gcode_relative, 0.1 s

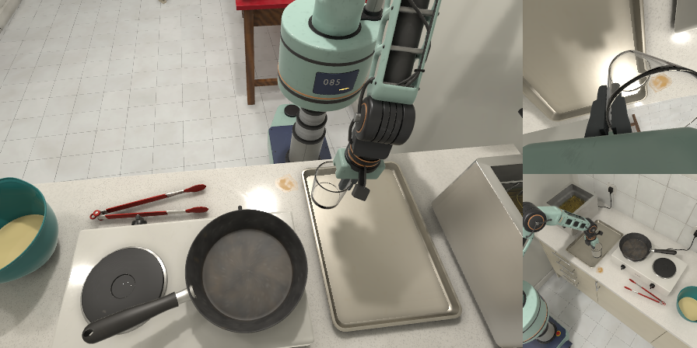R 620 -114 984, -1 -6 -100, -8 -100 6, 4. Camera 942 -343 1580, -54 6 -84, 11 99 1

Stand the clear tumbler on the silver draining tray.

G91 G1 X15.5 Y15.3 Z-0.3 A0.0 B0.0 C0.0 S0.3
